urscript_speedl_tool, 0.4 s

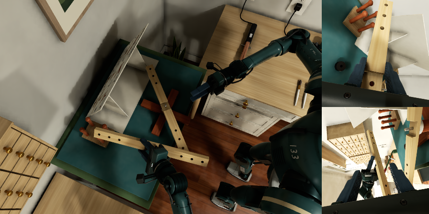R 117 906 409, -86 10 -51, 6 99 10, 56. L -83 923 211, -56 47 68, 20 -72 66, 36. Base. Camera 1117, -1 93 37, 100 2 0

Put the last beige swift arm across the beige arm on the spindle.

speedl(in_tool([-0.019, -0.015, 0.053, 0.35, 0.10, 0.50]), a=5) # right
rq_move(124) # right
speedl(in_tool([-0.141, 0.179, 0.044, -0.53, -0.08, -0.72]), a=5) # left
rq_move(255) # left
set_base([0.000, 0.000, 0.000])
